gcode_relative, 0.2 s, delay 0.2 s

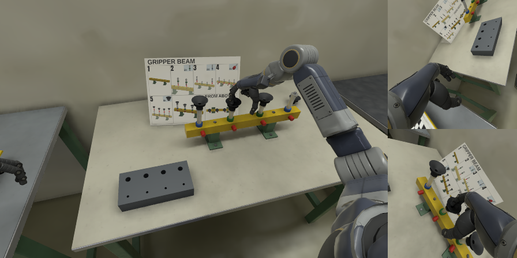R 589 -307 205, 1 0 -100, 86 51 1, 67, tips 15 6 124, 24 87 125, 6 88 125, -10 40 66, -21 39 59. L 422 381 192, 0 0 -100, -77 64 0, 52, tips 15 -13 124, 24 -81 125, 6 -80 125, -10 -40 66, -21 -39 60. Base. Head -13 45. Camera 113 -18 616, 69 -16 -71, -23 -97 0

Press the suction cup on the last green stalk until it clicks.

T1 G91 G1 X0.0 Y0.8 Z-6.7 A0.0 B0.0 C0.0 S67.8
T2 G91 G1 X-0.3 Y0.1 Z0.1 A0.0 B0.0 C0.0 S52.1
